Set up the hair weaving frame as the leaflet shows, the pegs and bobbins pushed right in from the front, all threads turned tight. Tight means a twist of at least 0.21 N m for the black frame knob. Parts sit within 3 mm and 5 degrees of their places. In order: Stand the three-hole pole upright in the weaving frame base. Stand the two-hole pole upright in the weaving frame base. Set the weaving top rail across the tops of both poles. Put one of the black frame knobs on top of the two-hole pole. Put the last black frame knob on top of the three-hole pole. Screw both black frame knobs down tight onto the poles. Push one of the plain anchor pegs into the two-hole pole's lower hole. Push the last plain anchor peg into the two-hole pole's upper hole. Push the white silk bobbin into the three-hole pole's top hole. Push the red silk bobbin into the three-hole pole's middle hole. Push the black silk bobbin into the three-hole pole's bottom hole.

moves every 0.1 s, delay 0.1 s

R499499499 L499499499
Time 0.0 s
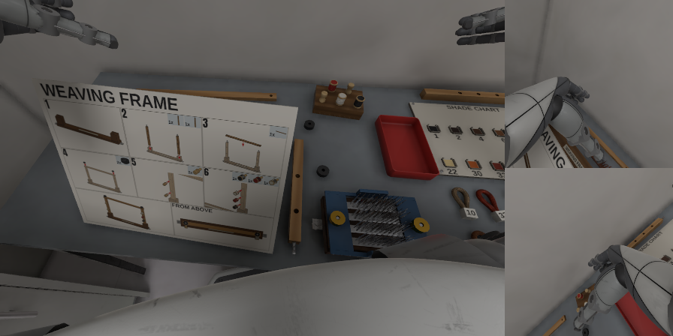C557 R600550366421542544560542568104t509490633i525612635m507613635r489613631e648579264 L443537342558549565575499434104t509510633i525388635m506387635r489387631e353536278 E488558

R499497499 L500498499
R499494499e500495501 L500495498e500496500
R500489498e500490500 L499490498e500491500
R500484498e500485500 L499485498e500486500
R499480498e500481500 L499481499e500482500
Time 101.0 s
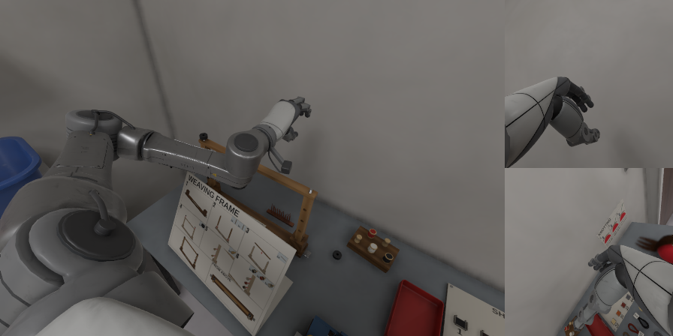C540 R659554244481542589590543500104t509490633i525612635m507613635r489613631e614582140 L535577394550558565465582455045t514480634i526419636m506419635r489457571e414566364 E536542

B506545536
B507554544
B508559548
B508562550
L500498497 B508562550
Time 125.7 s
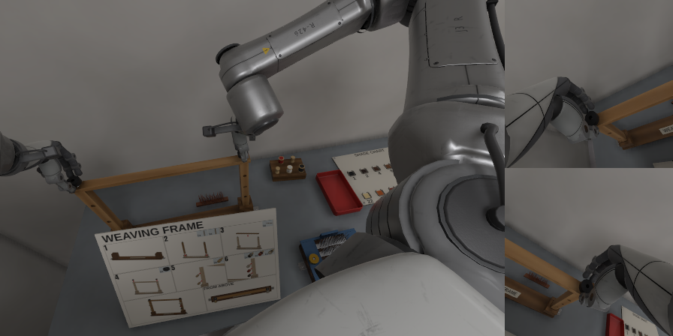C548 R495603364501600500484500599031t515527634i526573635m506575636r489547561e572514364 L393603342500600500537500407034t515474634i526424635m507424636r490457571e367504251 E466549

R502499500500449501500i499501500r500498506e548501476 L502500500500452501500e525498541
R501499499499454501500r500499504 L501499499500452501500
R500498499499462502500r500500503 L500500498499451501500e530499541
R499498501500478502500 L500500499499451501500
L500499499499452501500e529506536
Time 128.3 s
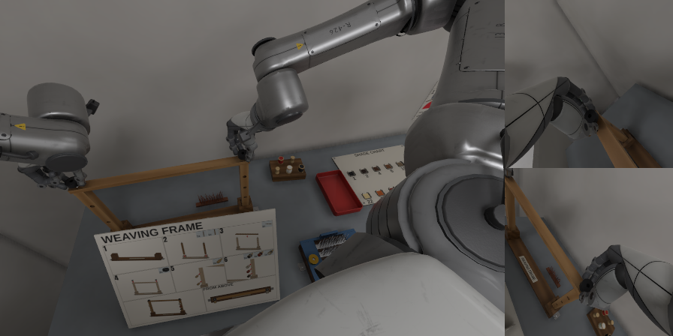C548 R495604363500600499447501585025t515529634i526570636m506571636r489544571e588514356 L392604342499600500600500493022t515468634i526429635m507430635r489457570e382506275 E466549

R498499499501555499500t502521493i499490497m500490496r500500497 L499499499500549499500t502479493i498511497m499511496r500500497
R499499498501555498500t501520494i499489497m500489496r500500497 L501499499501549499500t502479493r500500497e473504462
R500499498501555498500t501520494r500500497 L501499498501549499500t502479493r500500497
R500498498500555499500t501520494i498489497r500500497e450510511 L500499497500549499500t501479493r500499497e477507462
R500499498500555499500t501520494r500501497e455498504 L499499498501549499500t501479493i499511497r500499497
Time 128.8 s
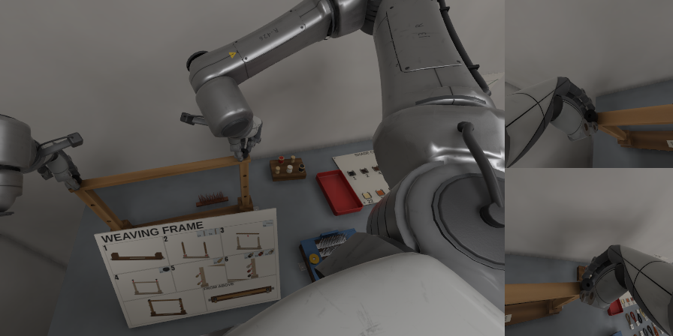C548 R495604364499600500545501589021t516532634i526569635m507570635r489544566e559518368 L393604342499600499555500417021t516467634i525429635m506431635r489457565e369506257 E466549

R500499498500555498500t501520494r500501497e461492500 L500499498501550499500t501479493r500499497
R500498498500555499500t502520494r500501497e472495499 L500499498500546499500t501479493
R500498499500555500500t502520494 L500499499500540499500t501479493r500499498
R501499500499555500500t502520494r500501498e498513504 L501498500501528499500t501479493
R502499500499555500500t501520494 L501498500501513499500t501479493r500498499
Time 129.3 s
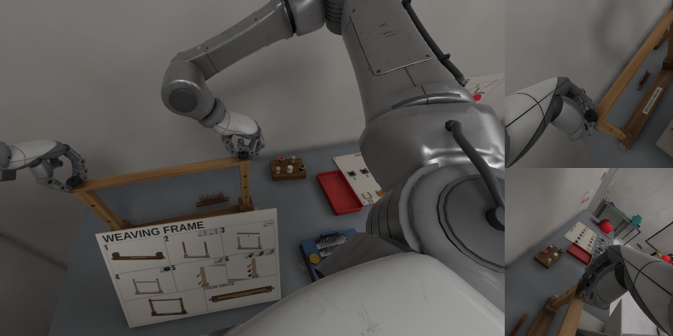C548 R495604363500600501599500517021t516532634i526569635m507570635r489545562e544518370 L393604341499600499481499402021t516467634i526430635m506431635r489455561e367502249 E466549

R501498500500555500500t502520494r500502499 Lt500482495i499509498m501509497
R500498499500554501500t502520494e519511502 Lt500486496i499507499m501507498
R501499498500554501500t502520494 Lt500486496i499507498
R501499499500555501500t502520494 Lt500485496
R501498500499555501500t502520494 L502499499t500486496i499506498m500507497
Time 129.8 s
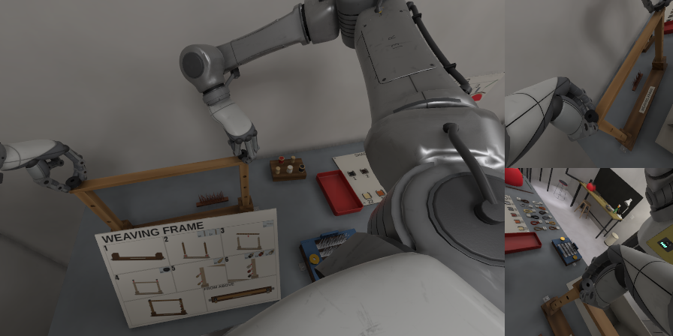C548 R495604363501600501557500418021t516532634i526569635m507570635r489547560e553524370 L393604341500600500470500405022t515468634i526430635m507430635r489453560e369499249 E466549

R501498499499554502500t502520494 Lt500487496
R501498499500554502500t502520494 Lt500484495
R500498499500554501500t502520494 Lt500481494i498508498m500508497
R500498498500554501500t502520494 Lt501478492i498509497m499510496
R500498498501554501500t502520494 Lt501478492
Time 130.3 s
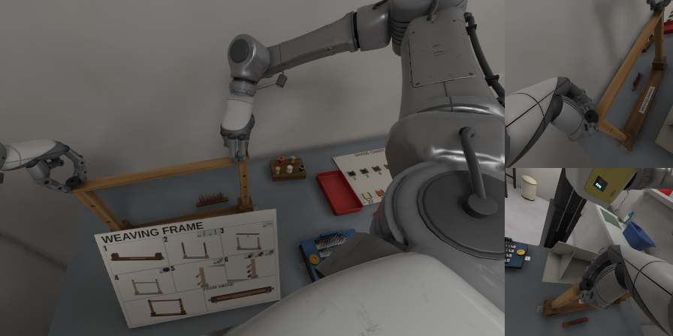C548 R495604363501600500459501409021t515531634i526568635m507569635r489547560e576526365 L393604341500600500470500405022t515469634i526430635m507431635r489453560e368499249 E466549

R500498498501554501500t502521493 Lt501478493
R500498498501555502500t502521493i498490497e533486478 Lt501478493i499510497m500510496
R500498498500551502500t502520493 Lt501479493
R500498497500544502500t502520493 Lt500482495i499508498m500508497
R499497497501531501500t502520494 Lt500485496i499507499m500507498
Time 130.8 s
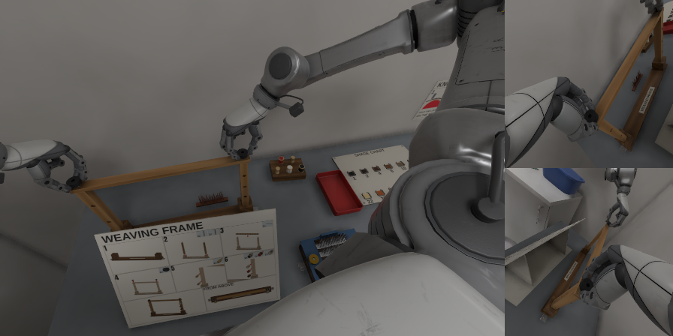C548 R495604364501600500403501476021t515531634i526568635m507569635r489547560e595520354 L393604342500600500470500405021t516468634i526430635m506431635r489453560e368500250 E466549

R499497497501514501500t502521494 Lt500485496
R499498498t502521494 Lt500485496
Rt502521493 Lt499486496i499506498m500506497
Rt502521493 Lt499487496
Rt502520494 Lt499488497i499505498m500505498
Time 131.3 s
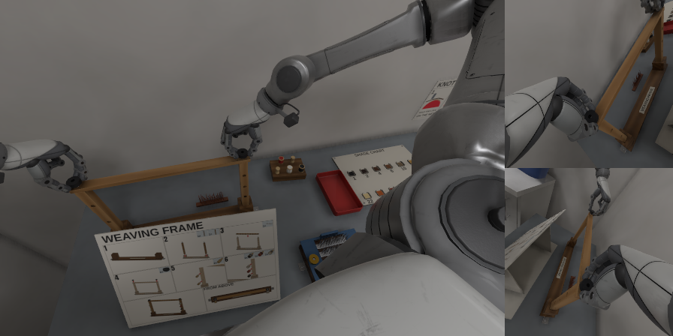C548 R495604364500600500400500505021t515531634i526568635m507569635r489547560e596516352 L393604342500600500470500405022t515469634i526430635m506431635r489453560e368499250 E466549

Rt501515496i498493498m499493497 Lt499491498i499503499m500504499
R500498498t500505499i499498499m500497499 Lt500497500i500501500m500501500
R500497498500498500500t500499500i501500500m501500500 L500498499500498500500t500500499i500500501m500500499
R500498498500488500500i501500500m501501500 L500498499500489500500t500500499i500499500m500499500
R500499499500475499500i500501500 L501499498500478500500t500500499e487518491
R500499499500461499500t500500499m500501500 L500499498500465500500t500501500i500499499m500499500
R499499499500451500500t500498500i499503500m500503500 L499499499500456500500t500503501i500497500m500497500
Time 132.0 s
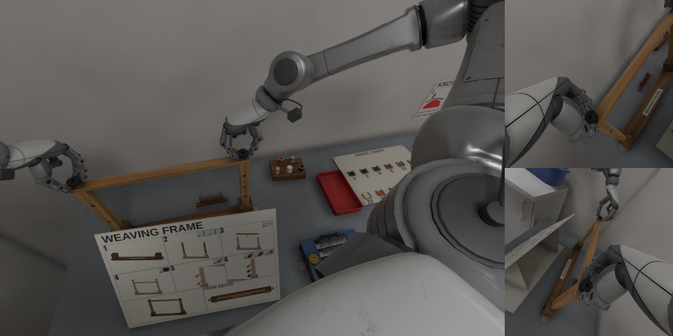C548 R495604364501600500401501485025t515529634i526570635m507571635r489547560e596519353 L393604342500600500487500401026t515471634i526429635m506429635r489453560e365503247 E466549

R499500498500446500500t499495500i500507500m499506500r500498503e466514523 L499500499500452500500t499505500i500495500m500494499r500501503e504509519
R499500499500445500500i500506500m499505500r500497507 L500500499500451501500m500495500r500503506
R500499499500445500500t500498500i500503500r500497507 L501499499500451501500t500502500r500503507e520496538
R500500498500445499500r500499506 L501499498500452501500r500502507
R500500498501445498500r500500504 L500499498499452501500e529496543
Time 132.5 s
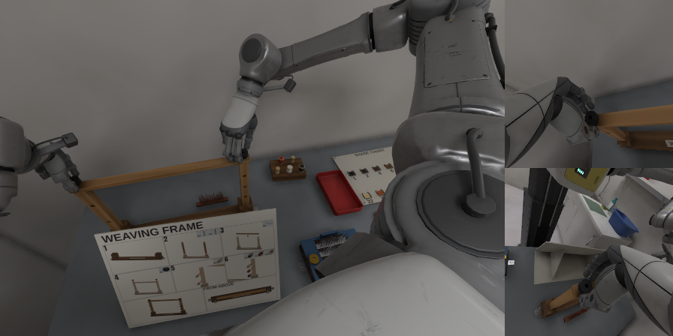C548 R495604364499600500448500414036t514524634i526577635m507577635r489544565e580526364 L393604342501600500561500421036t514476634i526424635m506423635r489456565e368507257 E466549

R500500498501446498500r500500503 L500500498499451501500r500500503
R499499498501446498500e451497509 L501499498499451501500e531502540
R500499498502445499500 L501499498499452501500
R500498499502445499500 L501499498499457501500
R500498499502445498500 L501499498499465501500
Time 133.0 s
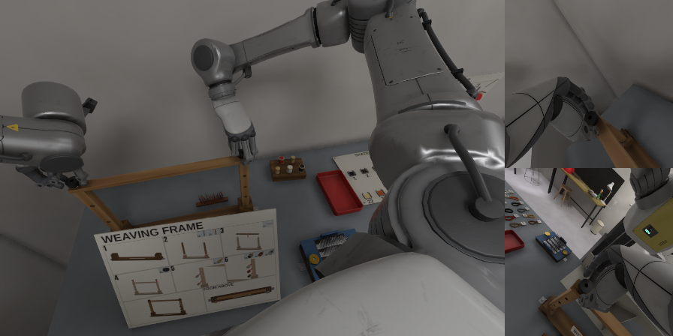C548 R495604363499600499555500417036t514525634i526576635m506577635r489544571e557526370 L393603341500600501600500509036t514476634i526424635m506423635r489457571e382507275 E466549

R499499499502445498500e469488499 L501500498499479500500
R499499498502445499500
R500498498502445499500e481475494
R501498499502445499500
R500498500501445500500e498480494
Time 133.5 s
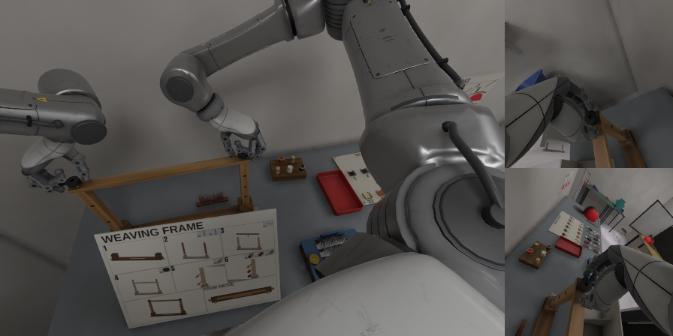C548 R495604363500600499600500505036t514525634i526576635m506577635r489544571e544518369 L393604341500600500591500542036t514476634i526424635m506423635r489457571e387509280 E466549

R500499500501445500500
R501499500501446500500
R500499499501446500500
R500498499501445501500
R500498499501445501500
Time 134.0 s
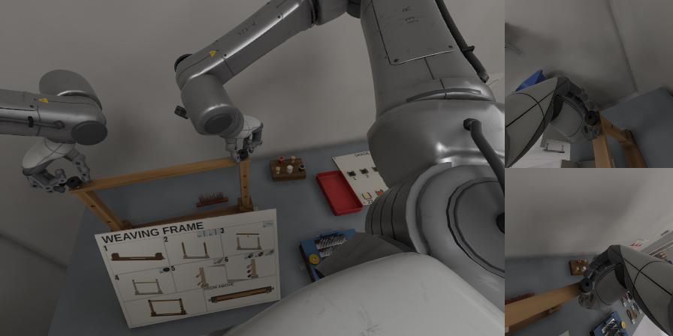C548 R495604363501600499548500588036t514525634i526576635m506577635r489544571e551510366 L393604341500600500591500541036t514476634i526424635m506423635r489457571e387509281 E466549

R501498498501446501500
R501498499500446501500
R501498499500447501500
R501498499500448501500e551503477
R500499499500454501500
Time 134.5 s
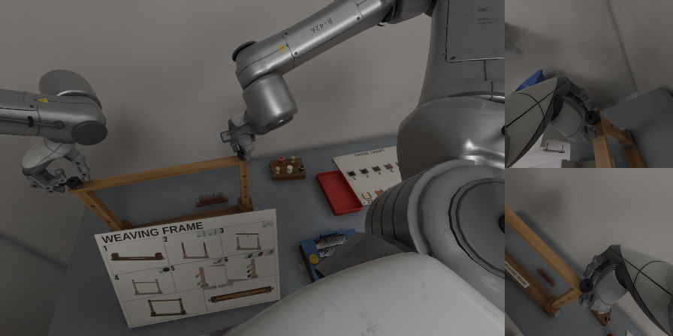C548 R495604363502600500450501587036t514525634i526576635m506577635r489544571e581510358 L393604341500600500591500541036t514476634i526424635m506423635r489457571e386509281 E466549

R499498499500462502500
R499498500500475502500
R499498501
hold
hold
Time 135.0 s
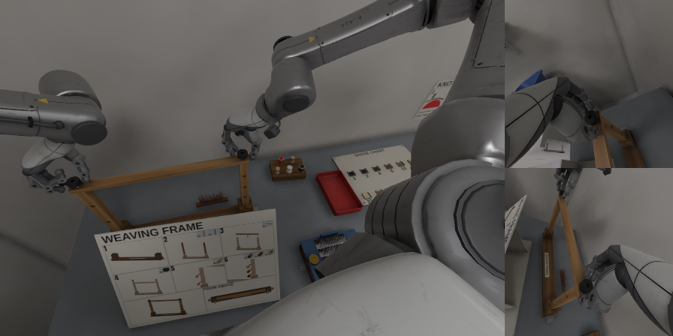C548 R495604363501600501410501545036t514525634i526576635m506577635r489544571e593510352 L393604342500600500591500541036t514476634i526424635m506423635r489457571e386509281 E466549

hold
hold
R499500499t500502500i500497500m500497500 Lt500497500i500502500m500502500
R499501499500502500500t501504500i500495500m500495500 L499500499500502500500t501495500i500505500m500505500
R500501498499512500500i500495500m500495500 L499500499500511500500t501495500
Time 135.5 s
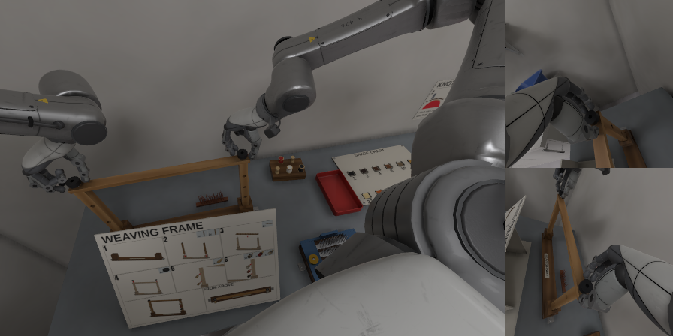C548 R495604364501600500411500545033t515526634i526575635m506575635r489544571e593511352 L393604342500600500591500541033t515474634i526425635m506424635r489457571e386509281 E466549

R500501497499525500500t501503500i500495500m500495500 L499500498500522500500t501496500i500505500m500505500e494495491
R499500497500539499500t500503500i500496500m500496500 L499499497500535500500t501496500i500504500m500504500
R499498498501549499500t500500501 L500499497500544500500t500496499i499501500m500502499
R498498499502554500500t500507499i499497499m500496499 L499500498501548499500t501488497i499504499m500505498r500500498e475498470
R498499499501555500500t501516496i499494498m500493497r500500497 L499500498501549499500t502480493i498508497m500509496r500500497
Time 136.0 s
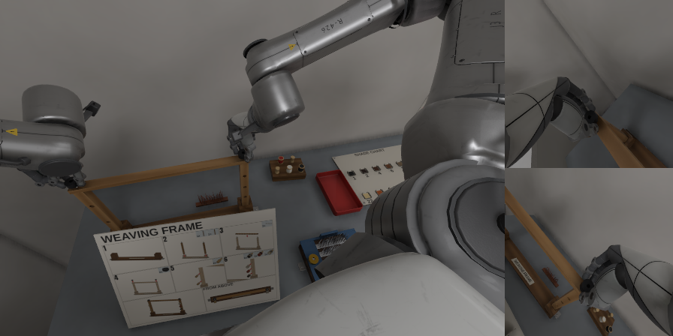C548 R495604363500600499447501585025t515528634i526569636m507571636r489544571e583510357 L392604342499600499600501493025t515470634i526430636m506429636r489457571e380506274 E466549

R499499498501555499500t502523492i498491496m500490495e433502520 L500499498500549499500t502479493i499510497m500510496r500500497
R500499498501555498500t502521493i498490497r500500497 L501499498500549499500t502479494i499511497m500512496r500500497e474505462
R500498498500555498500t502521493i498488496m499488495r500500497 L500499498501549499500t501480494r500500497
R500498498500555499500t502521494r500500497 L500499498501549499500t501479494r500500497e479507464
R500499498500555499500t501521494r500500497 L500499498501549499500t501479493r500499497
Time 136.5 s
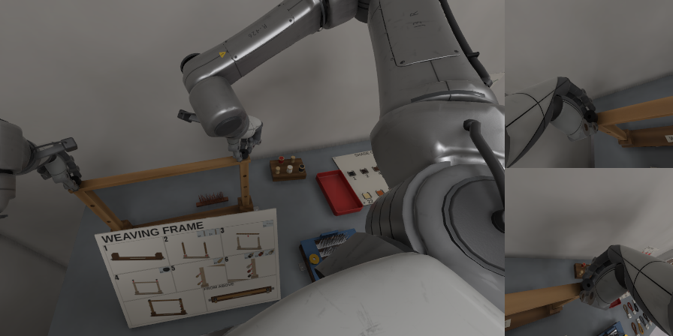C548 R495604364499600500554501584021t515531634i525568635m506570635r489544566e554513367 L393604342499600499547500412021t516468634i526431635m507430635r489457566e367507254 E466549

R500499498500555499500t501521493i498488497m500488496r500501497e475513505 L500499499500548499500t501479493r500499497e497492485
R501499499500555499500t501522493r500501497e483509503 L500499499500543498500t501479493m500510496r500499497
R501499500499555500500t501521493r500501497 L500499500501535498500t501479493
R501499500499555501500t501520494i499490497m500489496r500501498 L500499500501520499500t501480493r500499498
R501499499500554500500t501517495i499491497m500490496e508512503 L501498500500507500500t501480493i498509497
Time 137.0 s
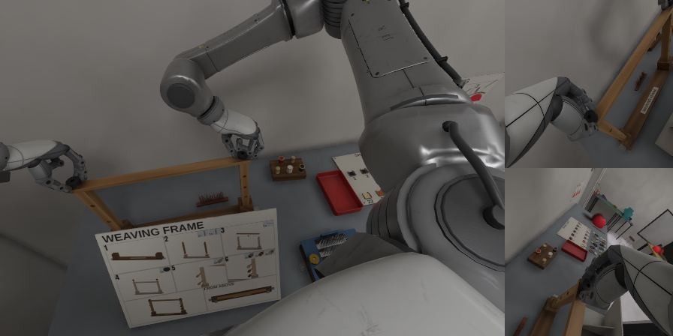C548 R495604364500600500600500496021t515531634i526568635m506569636r489545561e544519370 L393604342500600500472500404021t516468634i526431635m507430635r489455562e367501248 E466549

R501499499500554500500t500515496i499492498m500491497r500502499 Lt501480493r500498499
R500499499500554501500t500513496i498493498m500492497 L500499498t501479493
R500499499500554501500t500513497 Lt501478493
R501499499500554501500t500511497i499494498m500493497e532508498 Lt501479493i498510497m499511496
R501499499500554501500t500511497 Lt501479493
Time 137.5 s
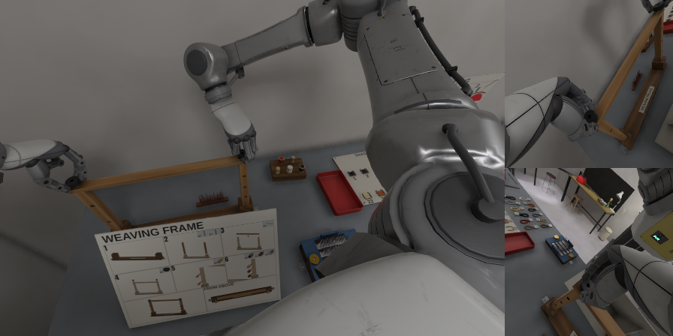C548 R495604363501600501548500412022t515531634i526568636m507569636r489547560e555525370 L393604341500600500470500405022t516468634i526431635m507430635r489453560e369499249 E466549

R500499499500554502500t500511497 Lt501479493
R500499499500554502500t500513496e545499488 Lt501479493
R501498499500554501500t500515496i498494498m500492497 Lt501479493
R501498498500554501500t500516496i498493498 Lt501479493
R501498498501555501500t501518495i498492498m499491497 Lt501479493
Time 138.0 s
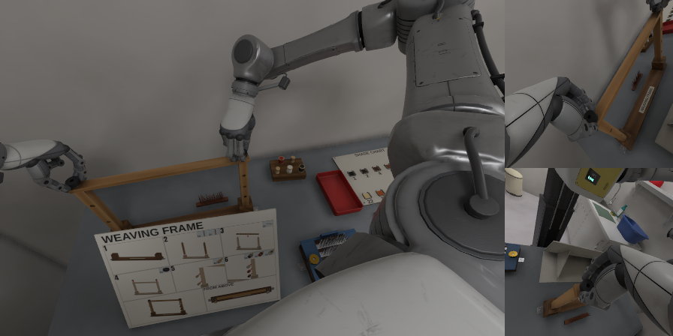C548 R495604364502600500459501409022t515530634i526567635m507569636r489547560e577525364 L393604341500600500470500405021t516468634i525431635m506430635r489453560e369499250 E466549

R501498498501554501500t501518495 Lt501479493
R500498498501553502500t501517495 Lt501479493
R500498497501547502500t500516496e518481483 Lt501479493
R499498497501538502500t500515496i499493498m500492497 Lt501479493
R499497497501522501500t500514496m500493497 Lt500479493
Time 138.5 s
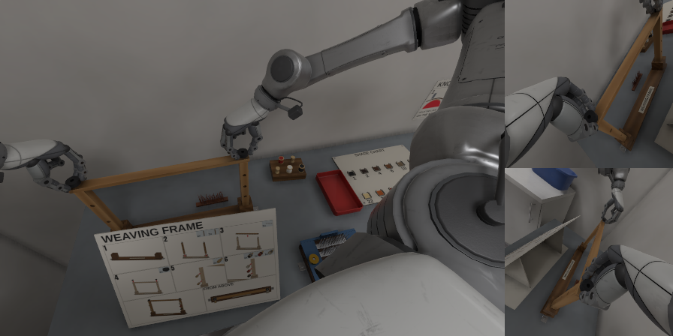C548 R495605364501600500400501491022t515530634i525567636m506569636r489547560e595519353 L392604342500600500470500405021t516468634i525431635m506430635r489453560e369499250 E466549

R499497498t500513496i499494498 Lt500479493
R500498498500501500500t500513497 Lt500479493
Rt500512497i499495498m500494497 Lt500479493
Rt500514496i499494498m500493497 Lt500479493
Rt500515496 Lt500479493
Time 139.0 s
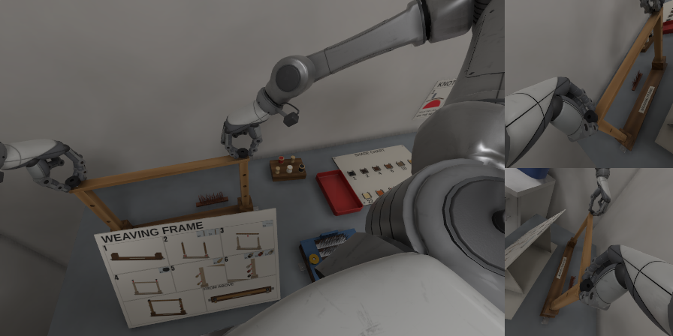C548 R495604364500600500400500504022t515530634i526567635m506569636r489547560e596515352 L393604342500600500470500405021t516468634i525431635m506430635r489453560e369499250 E466549

Rt500517495i499493498m500492496 Lt500479493
R500498498t500518495i499492498m500491496 L501498498t500479493
Rt500518495 Lt500479493
Rt500518495 Lt500479493
R500498498t500518495 L500499498t499479493
Rt500517496 Lt499479493
R500498498t500508498i499496499m500496498 Lt499489497i499505499m500505498
Rt500500499i500499500m500499500 L500498498t500501500i500501500m500501500
R500497498500494500500t500499500i500501500m500501500 L501498498500494500500i500499500m500499500
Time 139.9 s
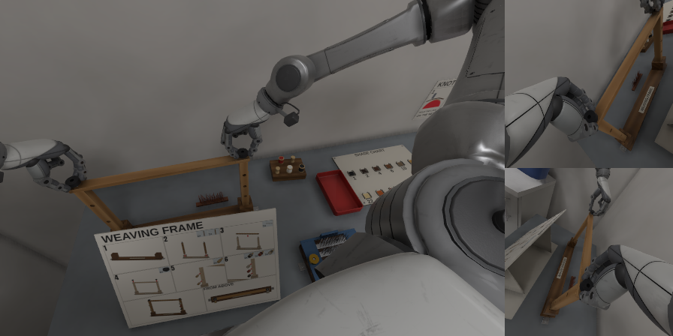C548 R495604364500600500400500504022t515530634i526567636m506569635r489547560e596515351 L393604341500600500470500405022t515468634i525431635m506430635r489453560e369499250 E466549

R500498498500482500500 L501499498500483500500
R500499499501468499500t500501500i500501500m500501500 L500499498500471500500t500499500i500499500m500499500e483526490
R500500499501455499500t500499500i500501500m500501500 L499499498500460500500t500501500i500499500m500499500
R499500499500448500500t499496500i500505500m500506500 L499499499501453500500t499504500i500495500m500495500e498515512
R499500499499445500500t499494500i499508500m500506500r500498505 L500500499501451501500t499505500i500494500m500494500r500502505
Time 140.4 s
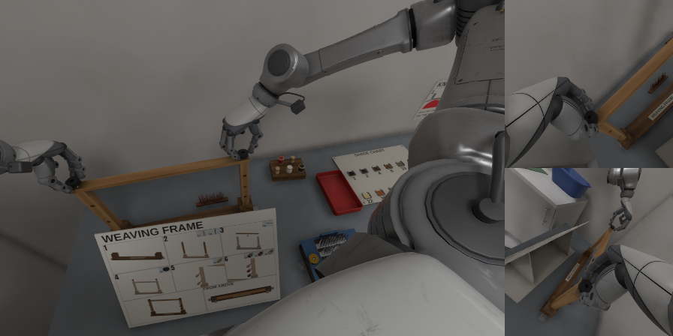C548 R495604364501600501408501460026t515528634i526570636m506571636r489547560e593521356 L393604342500600499510499401026t515471634i526429635m506428636r489453560e363508246 E466549

R500500499500445500500t499496500i499506500 L501500500500452501500i500496500m501496500e517499536
R500500498500445499500t500499500r500499506 L501500499499452501500t500501500m501499500r500501506
R500499498501445498500t500502500r500499506e447503519 L501499498499451501500r500501506e527495543
R499499498501445499500 L501499498500451501500r500501505
R499499498501445499500t500501500r500499504 L500499498500451501500e530500541
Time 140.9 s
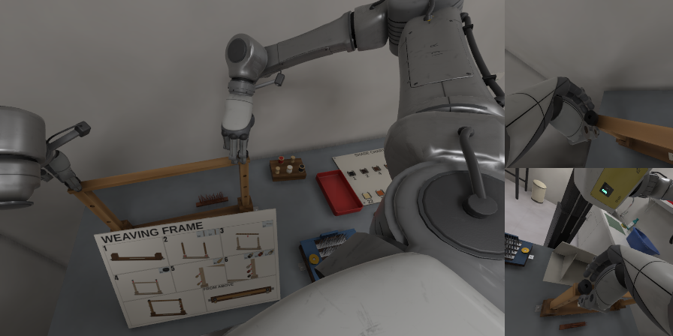C548 R495604363499600500487500401037t514524634i525577636m506577636r489545568e572526367 L393604341501600500585499448036t514475634i526424635m507423636r489455568e371508262 E466549

R500499498501445498500r500499502 L500499498499451501500r500501502
R500499499502446498500e456494505 L501499498499454501500
R500500499502446498500 L502499498499460500500
R500499498502445499500 L501499498499472500500
R500499498502445499500e474488498 L501500498499487500500
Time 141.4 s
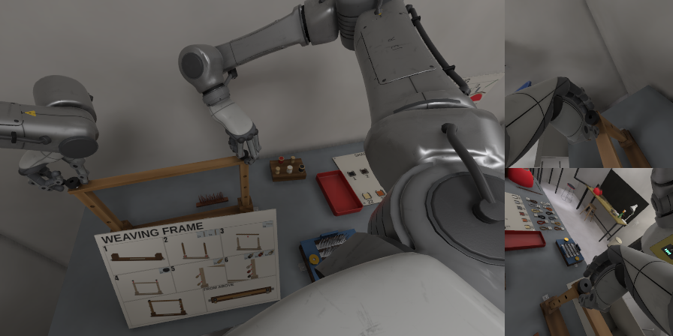C548 R495604363499600499578500437036t514525634i525577636m506577636r489543571e551525370 L393604341500600501595500531036t514475634i526424635m507423636r489457571e384510278 E466549

R499498499502445499500
R499498499502445499500 L500499498
R500499499502445500500
R501499500502445500500e504484495
R500498500501445500500
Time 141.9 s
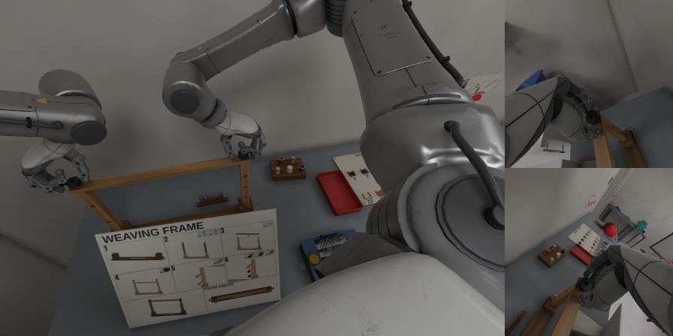C548 R495604363500600499594500534036t514525634i525577636m506577636r489543571e545518369 L393604341500600500591500542036t514475634i526424635m507423636r489457571e386511280 E466549

R500498499501445500500
R500498499501445500500e532487493
R500498499501446500500
R500498499501446501500
R501499499500445501500e561497483
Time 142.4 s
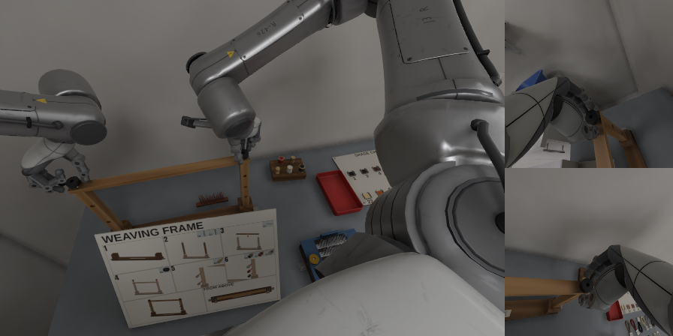C548 R495604363501600499528500596036t514525634i525577636m506577636r489543571e559510365 L393604341500600500591500541036t514475634i526424635m507423636r489457571e386510280 E466549

R501499499500446501500
R500498498500447501500
R500498498500451502500e545502478
R500498499500458502500
R499498500500467502500
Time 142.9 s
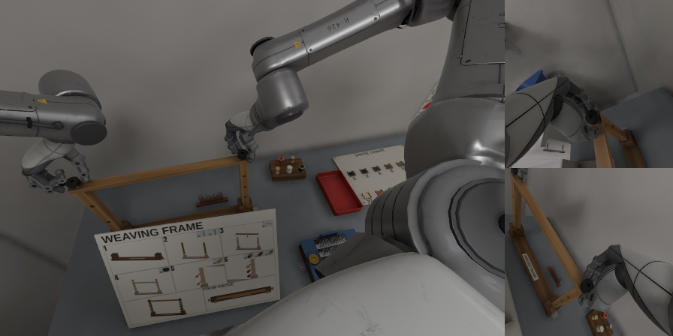C548 R495604363502600500428502569036t514525634i525577636m506577636r489543571e588510355 L393604341500600500591500541036t514475634i526424635m507423636r489457571e385511280 E466549

R499498501500482502500
R499498501
hold
hold
hold
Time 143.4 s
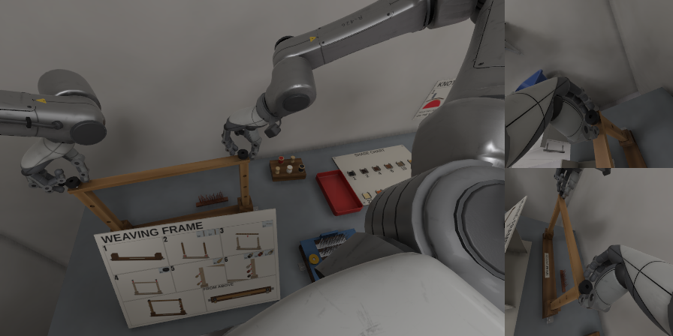C548 R495604363501600501410500544036t514525634i525577636m506577636r489543571e593510351 L393604341500600500591500541036t514475634i526424635m507423636r489457571e385511280 E466549

hold
L499499499
R499500499
hold
hold
R500500498t500501500i500498500m500498500 L499500499m500501500
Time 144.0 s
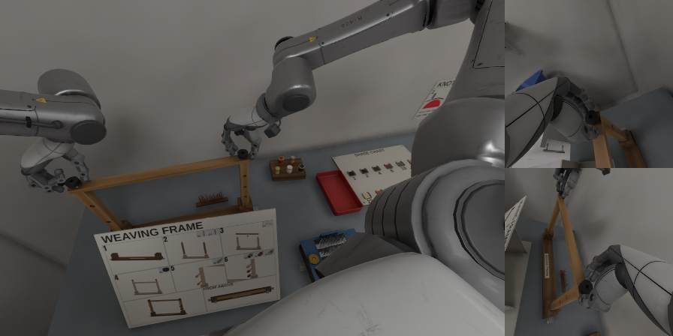C548 R495604364500600500410500544036t514525634i525577636m506577636r489543571e593511352 L393604341500600500591500541036t514475634i526424635m507423636r489457571e385511280 E466549

R501501498500502500500t501504500i500495500m500495500 L499501499500502500500t501496500i500504500m500505500
R501501498500512500500t501505500i500494500m500494500 L499501498500511500500t501495500i500505500m500506500
R500500497500525499500t501505500i500494500m500494500 L499500498500522500500i500505500m500506500e494494491
R499499497500539499500t501504500 L499499498500535500500t501496500i500505500m500505499
R498499498500550500500t500503499i500497499m500498499 L499499498501544500500t500501500i499500500m500501499
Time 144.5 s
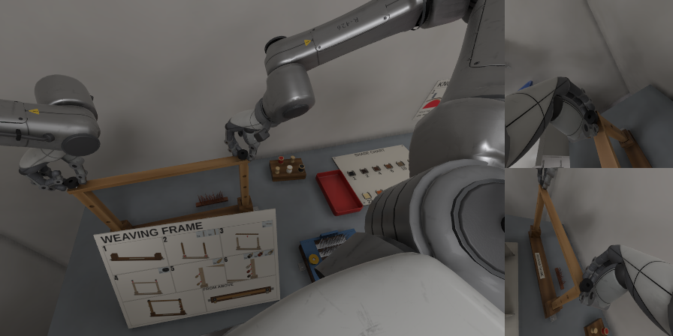C548 R495605363501600499425501566025t515529634i526570636m506571636r489543571e590511353 L392604341500600499598501519026t515471634i526429635m507429636r489457571e383509278 E466549

R498499499501555500500t501512497i499494498m500494497r500500498 L499499498501548499500t501491498i499503499m500504498r500500499
R498499499501555499500t502520494i499490497m500491496r500500497 L499499498500549499500t501483495i499507498m500508497r500500497e474499465
R499499499501555499500t502523493i498489497m500490496r500500497 L500499498500549499500t502477493i499511497m499510497
R500499499501555499500t502522493i498488496m500489496r500500497e438507516 L501499498501549499500t502479494r500500497e474505461
R500499498501555499500t502522493r500500497 L501499498501550499500t502479493i499512496m500510496r500500497
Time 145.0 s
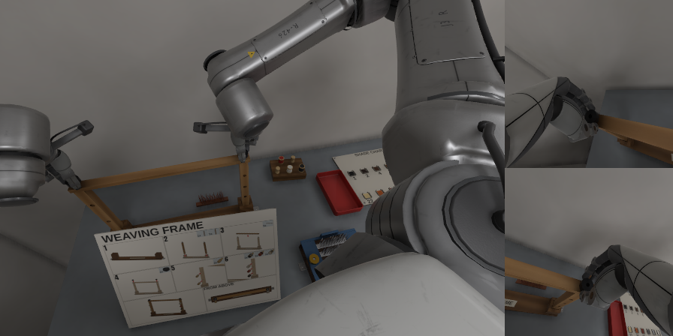C548 R495605364499600499516501599022t515531634i526569636m507569635r489543568e565512365 L392604342499600499576500435022t515469634i525430635m506432635r489457569e371508262 E466549

R500498497500555498500t502522493r500500497 L500499498501550499500t502479493r500500497e481506465
R500498498500555499500t502522493r500500497 L500499499501549499500t501479493r500500497
R500499499500555499500t502522493r500501497e474511504 L500499499500548499500t501479493m499509497r500499497
R501499499499555499500t502522493r500501497 L501499499500543499500t502479493i498511497r500499497
R501499500499555500500t502522493e493512503 L501499499501535499500t502479493r500499497
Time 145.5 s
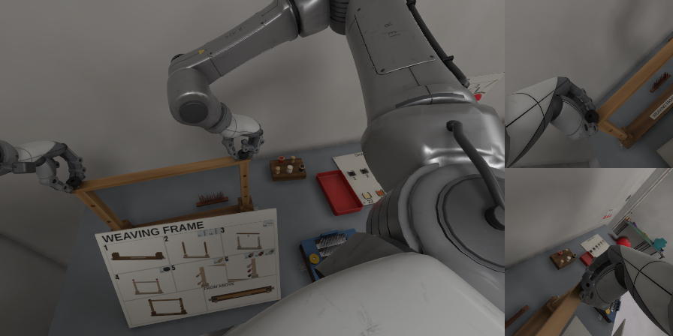C548 R496605364500600501593500537022t515531634i526569635m507569635r489544563e546518370 L393604342499600499495499400021t515469634i526430635m507432635r489456564e364507246 E466549

R501499500500555500500t502521493r500501498 L500498500501520499500t501479493r500499498
R501499500500555500500t502521493i498489497m499490496 L500498500500507499500t501479494
R501499499500555501500t502521493r500501499 Lt501479493i498512496r500499499
R501498499500555501500t502521493r499501499e523510501 Lt501479493r500498499
R501498499499555501500t502520493 Lt501479493
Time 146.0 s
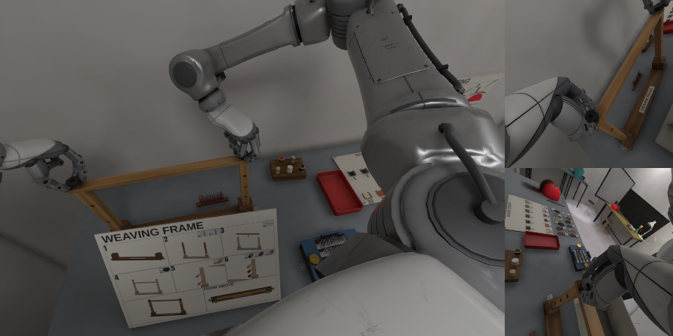C548 R495605363501600501585500448022t515531634i526569636m506569635r489545561e549525371 L392604341500600500469500405021t515468634i526430635m506432635r489455561e369499249 E466549

R500498499499555501500t502520494 Lt501479493
R501499499500555501500t502520494 Lt501479493
R501499499500555501500t502520494e543500491 Lt501479493
R501498499500555502500t501519494 Lt501479493
R501498499500555502500t501519494m500491496 Lt501479493
